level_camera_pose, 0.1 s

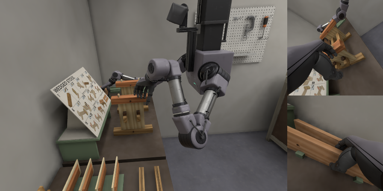R -374 539 1242, -6 96 -26, -100 -7 -3, 42, tips 15 26 124, 24 83 126, 5 83 125, -14 82 121, -35 78 106. L -11 341 722, -25 97 -4, 28 3 -96, 57, tips 15 -11 124, 24 -82 126, 5 -82 126, -14 -83 121, -36 -83 109. Base. Camera 1416, -2 40 91, 100 5 0
R406635561494596474400493497042t500500500i500500500m500500500r500500500l500500500 L497585430475597496528503404057t500500500i500500500m500500500r500500500l500500500 B500500500

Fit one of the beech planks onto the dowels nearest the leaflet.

R406637561494596474400493497042m500499500r500501500l499503501 Ll500501500
